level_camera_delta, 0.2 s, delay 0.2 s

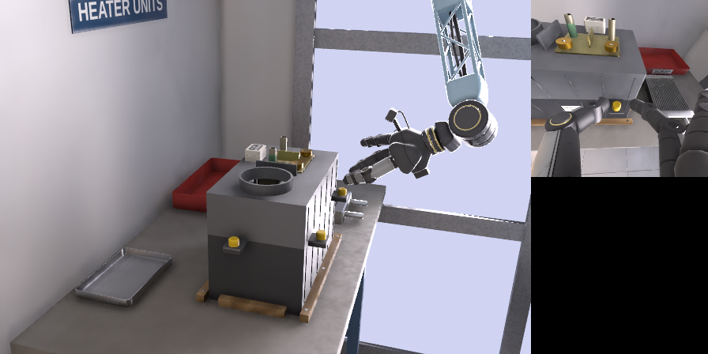R 216 440 1207, -79 52 33, 36 -5 93, 34, tips 0 -29 175, 30 124 157, 0 27 178, -30 124 157. Base. Camera 651, 1 35 94, 100 -2 0

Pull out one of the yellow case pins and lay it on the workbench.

R500512496501503504501t500500500i500500500m500501500r500500500 B500500500
